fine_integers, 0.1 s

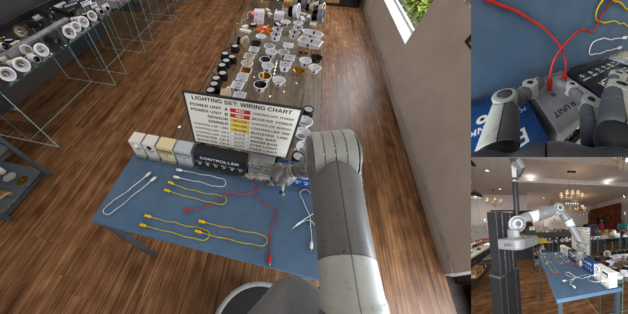R 446 502 56, -22 53 -82, -48 67 57, 18, tips 0 -21 176, 30 114 166, 0 20 178, -30 124 158. Base. Head 48 54. Camera -11 212 969, 39 44 -81, 75 -67 0
44607,50217,5605,8332,-28136,-9283,1761,0,-2089,17553,3034,11380,16617,0,2002,17762,-3034,12413,15757,0,0,0,8428,9434

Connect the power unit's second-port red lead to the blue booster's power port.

42697,48536,6940,8905,-27942,-9039,2206,0,-2395,17547,3034,12315,15827,0,2196,17763,-3034,12531,15687,-6,1,1,8425,9434
